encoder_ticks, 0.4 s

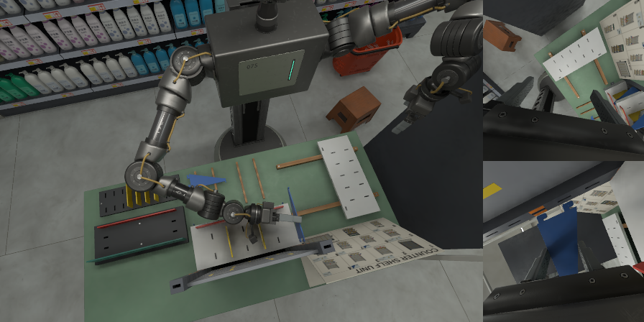R joints 68 39 -92 99 6 11 -10, 599 -26 282, 33 94 -7, -19 0 -98, 54. L joints 158 50 -135 126 -78 38 -161, 381 380 428, 0 0 -100, 71 -70 0, 110. Torso joints 744. Base. Camera 667 -220 1109, -35 8 -93, 23 97 -1
2825,2489,1000,3170,2111,2170,1939,54,3844,2620,508,3485,1161,2480,211,110,744,0,0,2048

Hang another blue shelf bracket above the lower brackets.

2826,2485,1003,3157,2109,2177,1941,44,3844,2621,508,3485,1161,2480,211,110,744,0,0,2048
